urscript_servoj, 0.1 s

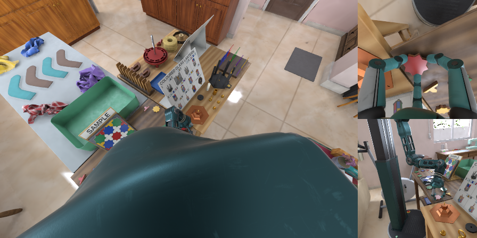R joints 20 4 88 -40 -94 -88, 351 -174 16, 0 0 -100, 41 91 0, 48, tips 0 -33 152, 28 16 151, -28 16 152. Torso joints 739. Base. Camera 84 -24 850, 37 -16 -91, -40 -92 0
servoj([0.3512, 0.0657, 1.5328, -0.6969, -1.6392, -1.5325])
rq_move(172)
set_thumb([0.000, -0.033, 0.152])
set_index([0.028, 0.016, 0.151])
set_middle([-0.028, 0.016, 0.152])
set_torso([0.739])
set_base([0.000, 0.000, 0.0000])

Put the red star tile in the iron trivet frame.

servoj([0.3460, 0.0549, 1.5856, -0.6991, -1.6687, -1.5622])
rq_move(197)
set_thumb([0.000, -0.024, 0.149])
set_index([0.017, 0.010, 0.148])
set_middle([-0.017, 0.009, 0.147])
set_base([0.000, 0.000, -0.0001])
